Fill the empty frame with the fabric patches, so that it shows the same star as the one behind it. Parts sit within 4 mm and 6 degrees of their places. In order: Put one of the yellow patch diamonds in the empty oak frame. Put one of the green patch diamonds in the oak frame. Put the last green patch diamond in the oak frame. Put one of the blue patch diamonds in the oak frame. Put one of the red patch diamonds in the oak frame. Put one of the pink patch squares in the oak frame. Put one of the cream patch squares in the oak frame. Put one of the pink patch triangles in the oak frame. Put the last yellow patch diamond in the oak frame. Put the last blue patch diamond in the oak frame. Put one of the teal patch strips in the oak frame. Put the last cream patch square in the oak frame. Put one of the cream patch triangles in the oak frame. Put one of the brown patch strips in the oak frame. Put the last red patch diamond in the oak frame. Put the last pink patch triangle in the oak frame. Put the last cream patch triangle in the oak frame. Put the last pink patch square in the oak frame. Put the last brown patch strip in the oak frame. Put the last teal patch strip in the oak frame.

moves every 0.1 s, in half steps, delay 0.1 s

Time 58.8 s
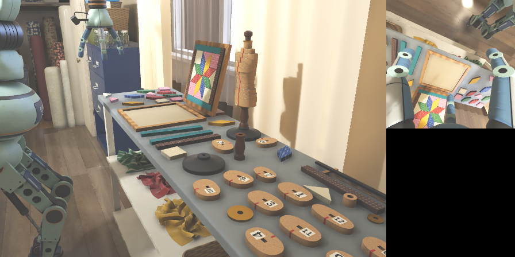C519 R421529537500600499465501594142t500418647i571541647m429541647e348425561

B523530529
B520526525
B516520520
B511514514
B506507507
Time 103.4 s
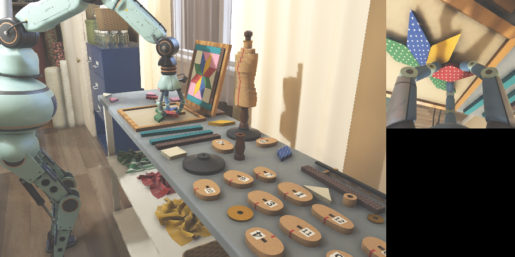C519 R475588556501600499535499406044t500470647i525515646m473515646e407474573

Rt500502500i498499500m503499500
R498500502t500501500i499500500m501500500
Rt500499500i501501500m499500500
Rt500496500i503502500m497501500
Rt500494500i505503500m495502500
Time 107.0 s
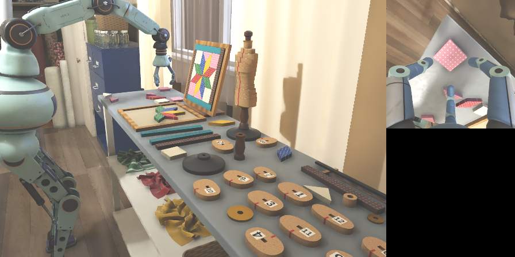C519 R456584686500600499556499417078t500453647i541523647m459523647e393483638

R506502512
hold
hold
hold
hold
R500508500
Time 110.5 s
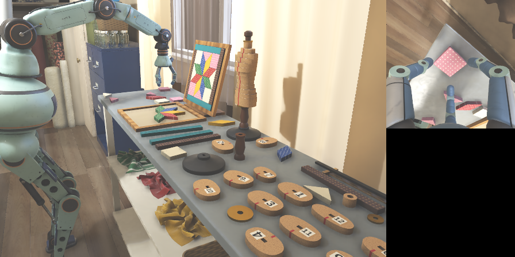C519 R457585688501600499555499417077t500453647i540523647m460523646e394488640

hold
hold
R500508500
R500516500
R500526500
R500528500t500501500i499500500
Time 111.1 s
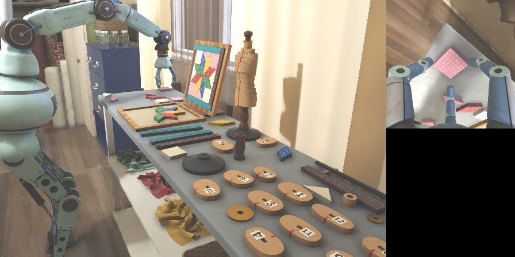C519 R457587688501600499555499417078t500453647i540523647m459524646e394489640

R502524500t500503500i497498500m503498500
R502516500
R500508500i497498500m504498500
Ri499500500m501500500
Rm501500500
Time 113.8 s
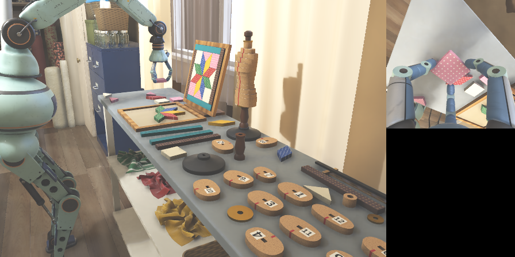C519 R455574658501600500558499418066t500459647i535520646m465521647e391463623

R528500381500496500500
R528500381500496500500
R528500381498496500500
R528500381498496500500
R528500383500496500500
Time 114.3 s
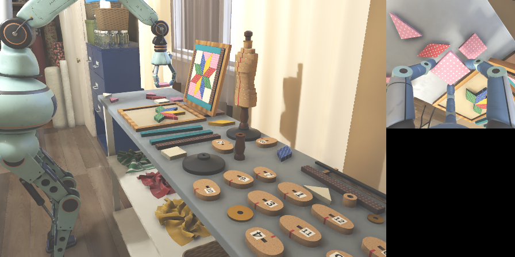C519 R462574625501600500560499420066t500459647i535520646m465521647e395458607

R530500379500496500500
R530500381498496500500
R528502383498496500500
R528502383500496500500
R534508383500496500500
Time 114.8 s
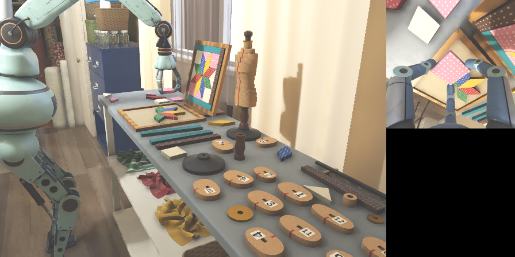C519 R469574592500600500564499423066t500459647i535520646m465521647e399460591

R540516386498496500500
R546528400
R551538414498498498500
R548542436500498498500
R540538456
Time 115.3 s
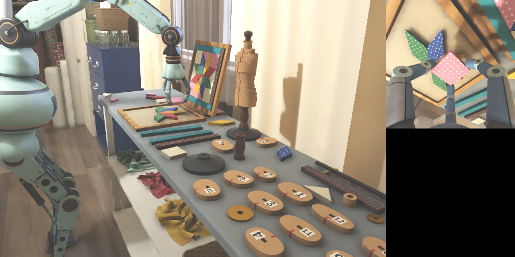C519 R481580563500600499566500425066t500459647i535520646m465521647e407473576

R529528475
R518518487
R508508496
hold
hold
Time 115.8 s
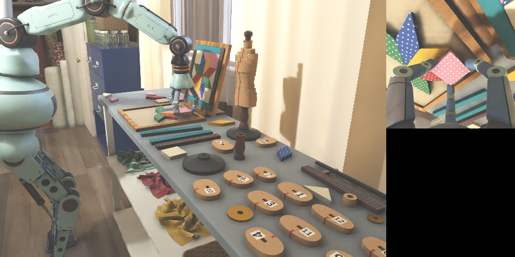C519 R488586556500600500566500425066t500459647i535520646m465521647e411486572

hold
R500502500
R500504498
R500504498
R500504500
hold
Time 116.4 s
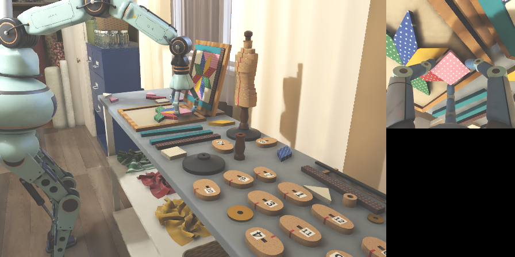C519 R488587555501600499566499425066t500459647i535520646m465521647e411486572

R498502502
hold
Rt500501500i498500500m502498500
Ri499500500m501499500
Rt500499500i501501500m499501500
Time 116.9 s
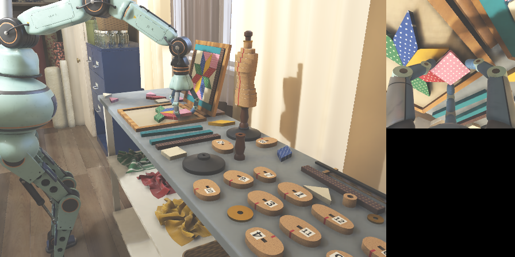C519 R487587556501600499566499425066t500459647i535520646m465521647e411486572

Rt500497500i503501500m497502500
Rt500495500i505502500m496503500
Ri504502500
hold
hold
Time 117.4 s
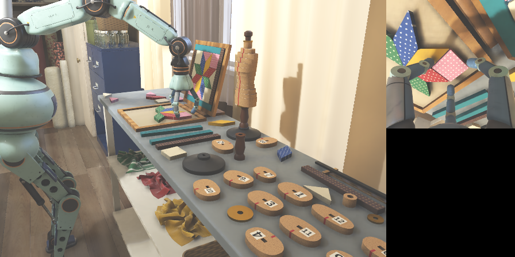C519 R487587556501600499566499425074t500455647i539522646m461523647e411486572

Rm499500500
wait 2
R496490506
R493478516500498500500t500499500i501501500
R484474543500490500500
R472476569500482500500
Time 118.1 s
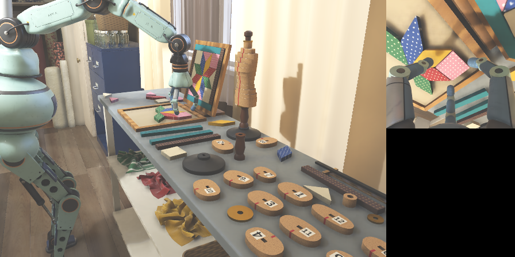C519 R486584558501600500567499426077t500454647i540523646m460523647e410483573

R463482593500462500500
R458490604500444500500
R454496610500436500500
R454498612500434502500
R454502612500434502500
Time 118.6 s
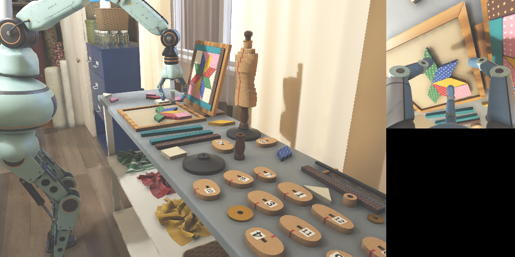C519 R475581585501600499593499463078t500453647i540523646m460523647e405469586

R456504610500436500500
R458506602500440502500
R463510593500446502500
R469512579500462500500
R474512561500480500500
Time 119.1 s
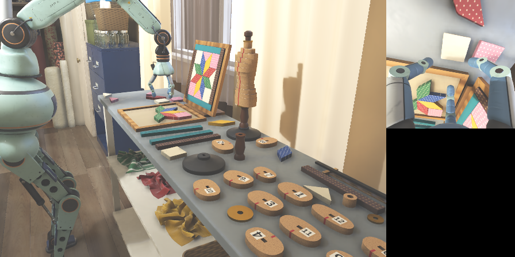C519 R464583614501600499598499519078t500453647i540524646m460523647e400463602

R483508541
R491506524
R496504510
hold
R500500500
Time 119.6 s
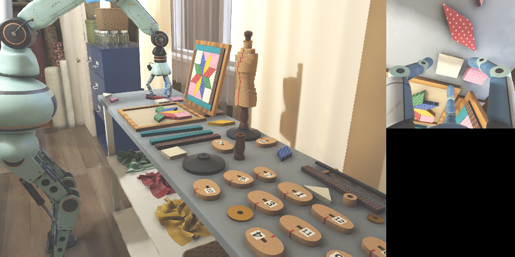C519 R461585622501600499597499524078t500453647i540524646m460523647e398463607

hold
R500500500
R500508500
R500516500
R500524500
R502530500t500501500m501500500
R502526500t500503500i497498500m503498500
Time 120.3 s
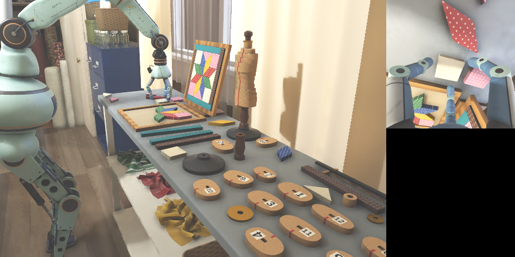C519 R461589622501600499597500524078t500453647i540524646m460523647e399465607

R500514500m502499500
R500506500i497498500m503498500
Ri499500500m501500500
Rt500501500
Rt500505500i496498500m504498500
Rt500503500i497498500
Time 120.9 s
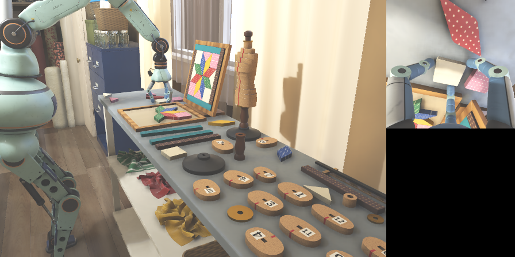C519 R461592622501600499597499524072t500456647i538522646m463522647e401468608

Rt500504500i497498500m503498500
Rt500502499m503498499
R500498500i498499499
R500484500
R500470500i497498500m502499500
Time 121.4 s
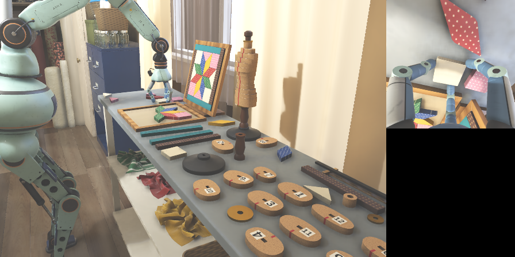C519 R461591622501600499597499524066t500459646i536521646m465520646e401468608

R500468500
R500474500
R500486500
R498496500
hold
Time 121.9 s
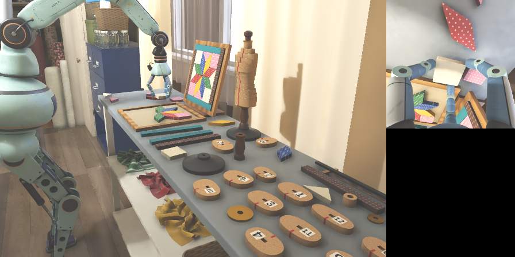C519 R461585622501600499597499524066t500459646i536521647m465521647e399464607

hold
R506496488
R511490474
R518484447
R527482425500502500500
R533492409502504500500
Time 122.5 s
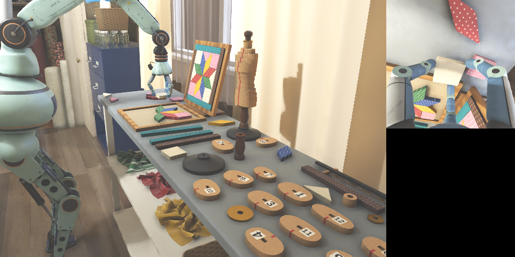C519 R463583616501600499597499524066t500459646i536521647m465521647e399463604

R533506407500504500500
R529516417500504500500
R522522437
R514518457
R507512478
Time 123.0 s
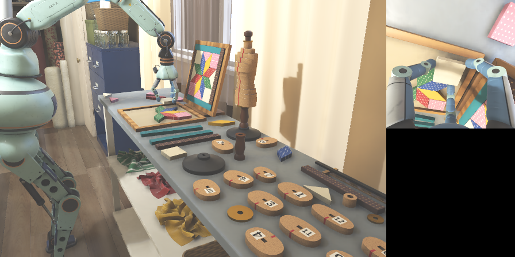C519 R471585593500600500598500521066t500459646i536521647m465521647e404467592

R504504490
hold
hold
hold
R502502502
R504504504500502498500
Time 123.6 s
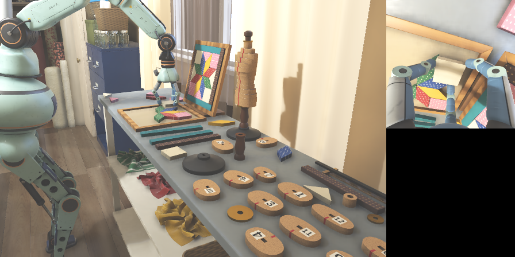C519 R472586590501600500598499521066t500459646i536521647m465521647e404468591

R502506502
R500506500
hold
R500502498
hold
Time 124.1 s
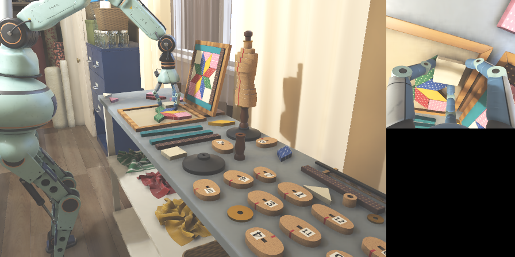C519 R473587590502600500598499520066t500459646i536521647m465521647e405469591

R500500498i498499499m501499499
Rt500501500i499500500m501500500
Rt500499500i501501500m499501500
Rt500496500i503502500m497502500
Rt500495500i504502500m496502500
Ri504502500m496502500
hold
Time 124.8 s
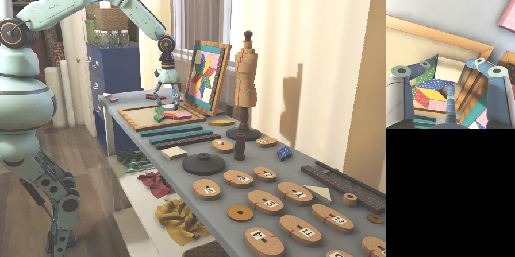C519 R473587590502600500598499520072t500456646i538522647m463522647e405469591

hold
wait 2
R500492500498504502500
R500486498496510502500
R502484496494526504500
R502486494490540506500
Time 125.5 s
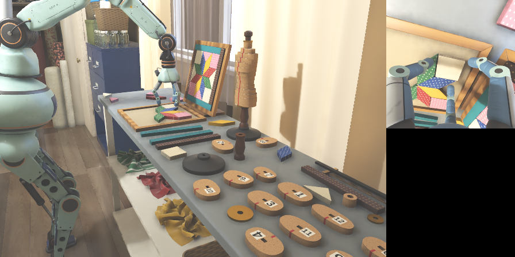C519 R473586590501600498599500517077t500454646i540523647m460523647e405469591

R504490490488546508500
R505494486488548510500
R505498484490544508500
R503502486492534506500
R502506490494522504500
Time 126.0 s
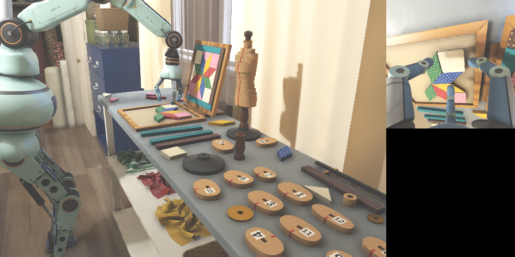C519 R473584586491599491597507475077t500454646i540523647m460523647e407473591

R502512494498510504500
R502518496500504502500
R500522498
R498516500
R498508500
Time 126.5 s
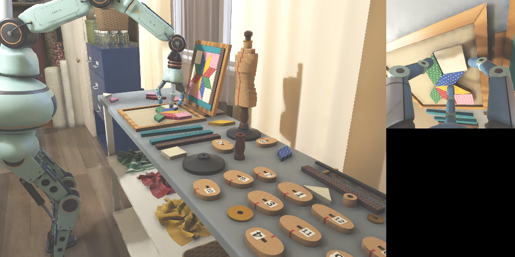C519 R474587585487599490593509464077t500454646i540523647m460523647e409478591

hold
R496500498
R494500498
R496500498
R498496500
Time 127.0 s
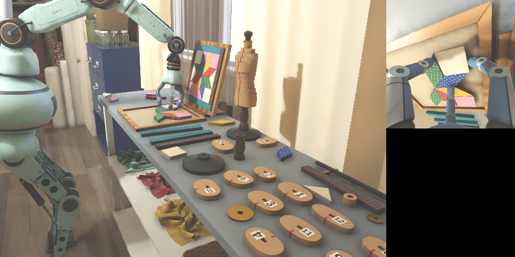C519 R473588584487599490593508464077t500454646i540523647m460523647e409478590

R502492500
R502484500
R500478500
R500484502
hold
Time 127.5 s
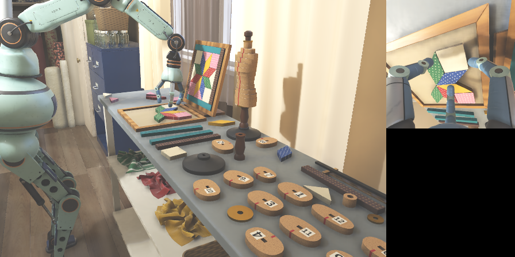C519 R473585584487599490593508465077t500454646i540523647m460523647e408476590

R500498500
hold
hold
hold
R494498512t500512500i490494500m510494500
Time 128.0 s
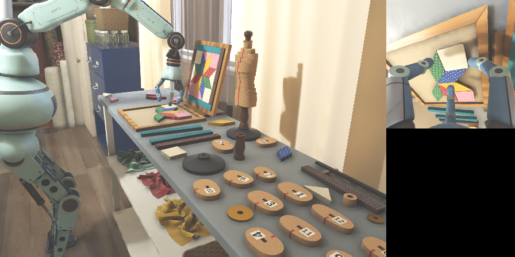C519 R473584584487599490593508465077t500454646i540523647m460523647e408475590

R487494530
R476490557502502498500t500512500i490494500m510494500
R465488581502506496500t500501500i498499500m502499500
R456488600504508494500t500502500i497498499m503498499
R452492612506508494500
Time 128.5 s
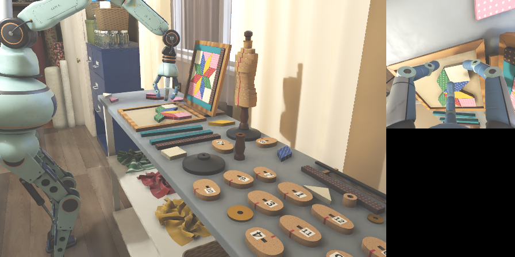C519 R467582599489599491592507462054t500466646i531518647m470518647e404470596

R450496614506508494500t500503499i496498499m504498499
R450500616504510492500t500502500
R450500614504510492500t500501500i500500501m500500501
R450502612506510494500t500501500i499499500m501499500
R452506608506508494500t500502501i498499501m501499501
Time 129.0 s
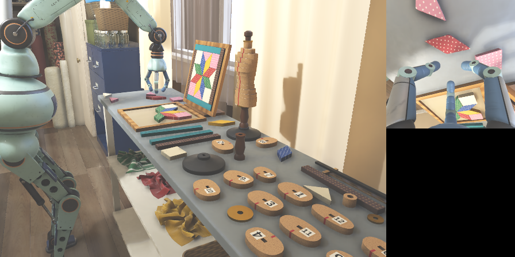C519 R453581631496600496589501454049t500468646i528516646m472516646e395461611

R454510602506508494500t500502500i497498500m502498500
R461512585504506496500t500499500i500500501m500500501
R470512567502502498500t500501500i499500500m501500500
R482510545t500500501
R489506524t500501500
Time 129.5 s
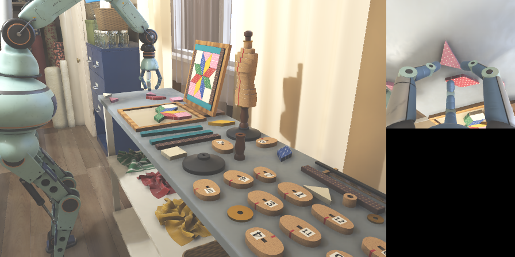C519 R443584655501600499587499450046t500469646i526515647m473515647e389461623

R494504512
hold
R500500500
hold
hold
R500508500
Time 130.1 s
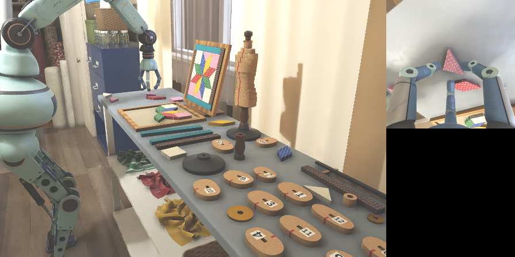C519 R442585657501600499587499450045t500470646i526516647m474515647e389461625

R500516500
R500526500
R502530500t500504500i497498500m503498500
R502524500t500502500i497498499m503498499
R500516500t500503500i497498500m503498500
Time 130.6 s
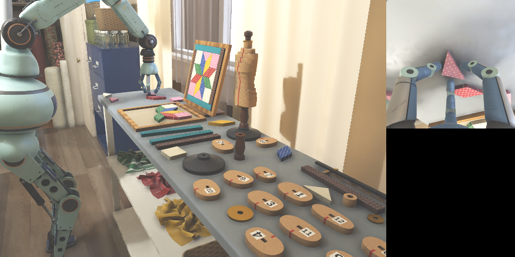C519 R442591657500600499587499450042t500472646i525515647m475515647e391464626

Ri497498499m503498499
Rt500499500i501500500m499500500
Rt500502499i498498499m502499499
Rt500504500i498498500m502499500
Rt500502500i498499500
hold
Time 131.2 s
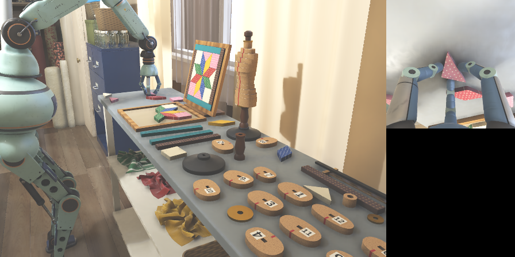C519 R442592657500600499587499450034t500475646i522512646m478513646e391466627

R500498500t500501500i498499500m502499500
R500484500
R500470500
R500468500t500502499i498499499m502499499
R500474500
R500486500
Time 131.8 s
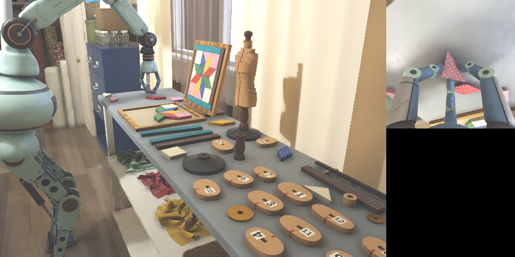C519 R442587657501600499587499450033t500476646i521512646m479512646e390463625

Rt500501500
R500500500
hold
R500498498
R506496488
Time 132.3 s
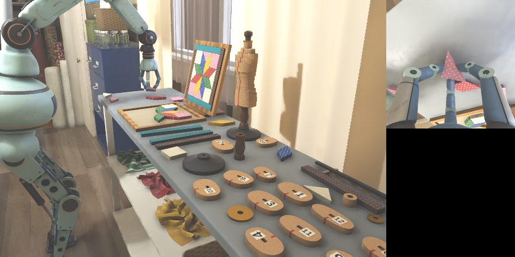C519 R442585657500600499587499450032t500476646i521512646m479512646e389461625

R515494471
R528488447
R539484423
R549488404500502500500
R554492390
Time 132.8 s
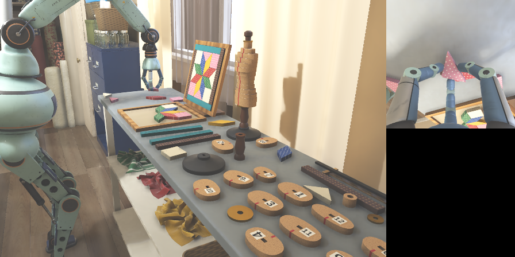C519 R448582646500600499587499450032t500476646i521512646m479512646e391460619

R556496390500502500500
R556498390
R556500390500502498500
R558500388500504498500
R556502390
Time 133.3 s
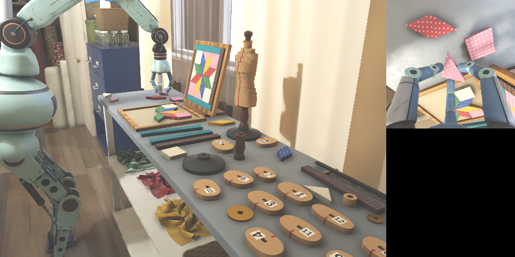C519 R463581615501600500586499448032t500476646i521512646m479512646e398461603

R556504388498502500500
R552508396498504500500
R550512402
R541516418
R534516435
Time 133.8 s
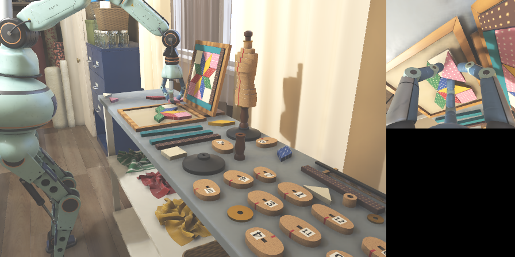C519 R478583586500600499584500446032t500476646i521512646m479512646e406471588

R523512459
R513508476
R504504490
hold
R500500500
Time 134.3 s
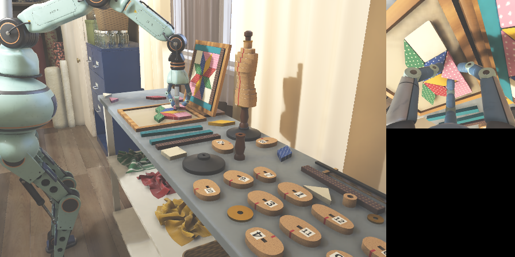C519 R483586575500600499584499446032t500476646i521512646m479512646e409478582

hold
hold
R500502500
R500504498
R500506498
R500508500
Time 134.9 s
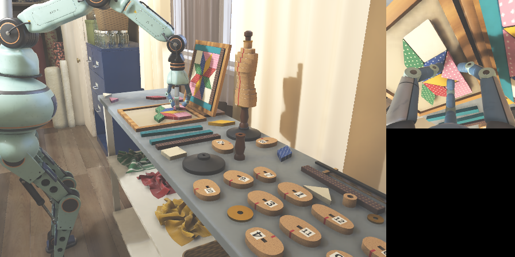C519 R483586574500600499584499446032t500476646i521512646m479512646e409478582

R498506500m502499500
hold
R498500498
hold
Rt500501500i499500500m501500500
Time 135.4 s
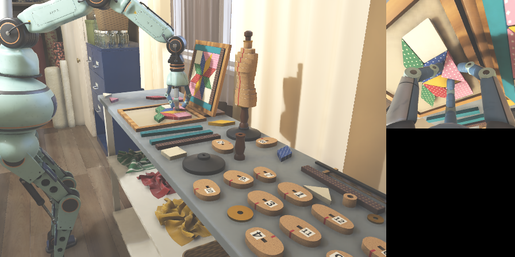C519 R482587574500600499584499446032t500476646i521512646m479512647e409478582

Rt500499500i501501500m499501500
Rt500496500i503502500m497502500
Rt500495500i504502500m496502500
hold
Rm497501500
Rt500499500
Ri501501500
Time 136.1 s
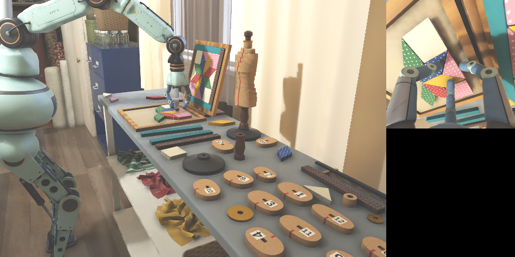C519 R482587574500600499584499446042t500471647i525514646m475514647e409478582

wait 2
R500494500502494500500
R500488500504488500500
R500488498506474500500
R500492498508458500500
R500494500510448502500
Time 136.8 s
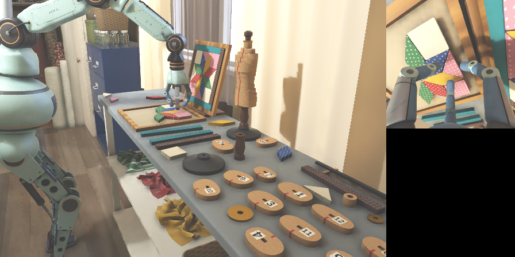C519 R482586574501600502589500455044t500470647i526515646m474515647e409477581

R502494502512440504500
R502494504512438506500
R502494504512438506500
R504496504512436508500
R504498506510438510500
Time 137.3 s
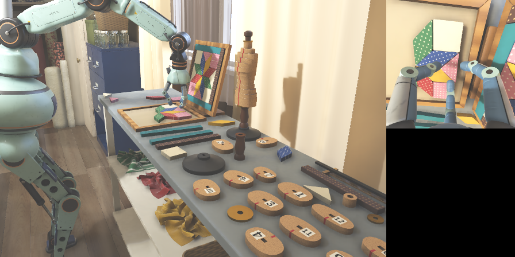C519 R483584575493599510599506510044t500470647i526515646m474515647e410482579

R504500506506440510500
R504500506506444508500
R504502506504454508500
R502504506502464506500
R502508506502476504500
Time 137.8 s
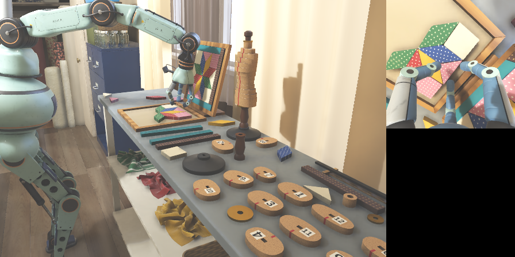C519 R483583576479597509580512559044t500470647i526515646m474515647e414496579

R502510502500488502500
R500518500500496502500
R500520500
R500518500
R498508500
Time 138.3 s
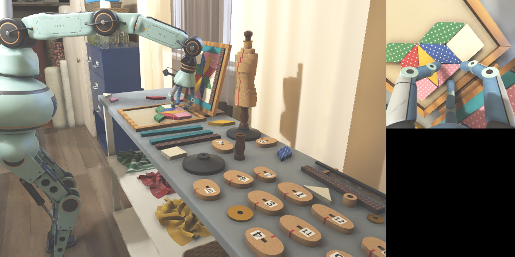C519 R484587577475597508572513569044t500470647i526515646m474515647e415504579

hold
R496500500
R496500500
R496500500
R500498500
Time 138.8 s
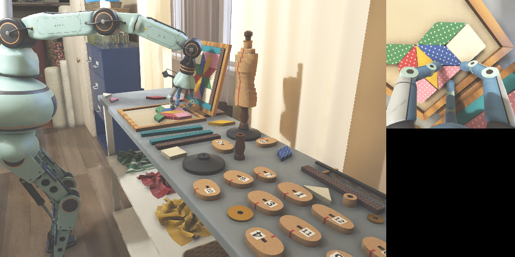C519 R483588577475597508572513568044t500470647i526515646m474515647e415503580

R502492500
R502482500
R502476500
R500484500
R500494500
